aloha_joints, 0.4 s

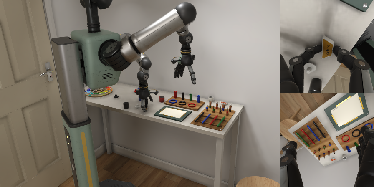R joints 125 28 -124 106 -66 25 74, 522 -156 274, 0 0 -100, 0 100 0, 126, tips 0 -75 145, 23 74 147, 0 74 147, -23 74 147. L joints 83 24 -115 116 -68 -19 -136, 378 98 21, 2 2 -100, -71 -70 -3, 20, tips 0 20 145, 23 -103 129, 0 -18 147, -23 -100 131. Torso joints 764. Base. Camera -399 -1347 797, 43 82 -38, 88 -48 -6
[1.443, 0.418, -2.008, 2.019, -1.192, -0.340, -2.367, 0.16, 0.000, 0.020, 0.145, 0.023, -0.103, 0.129, 0.000, -0.018, 0.147, -0.023, -0.100, 0.131, 2.182, 0.486, -2.158, 1.848, -1.155, 0.433, 1.296, 1.00, 0.000, -0.075, 0.145, 0.023, 0.074, 0.147, 0.000, 0.074, 0.147, -0.023, 0.074, 0.147, 0.764, 0.000, 0.000, 0.000]

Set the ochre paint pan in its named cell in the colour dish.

[1.476, 0.441, -1.982, 2.067, -1.228, -0.311, -2.287, 0.03, 0.000, 0.014, 0.143, 0.023, -0.094, 0.136, 0.000, -0.009, 0.143, -0.023, -0.094, 0.136, 2.182, 0.485, -2.158, 1.849, -1.155, 0.433, 1.296, 1.00, 0.000, -0.075, 0.145, 0.023, 0.074, 0.147, 0.000, 0.074, 0.147, -0.023, 0.074, 0.147, 0.764, 0.000, 0.000, 0.000]
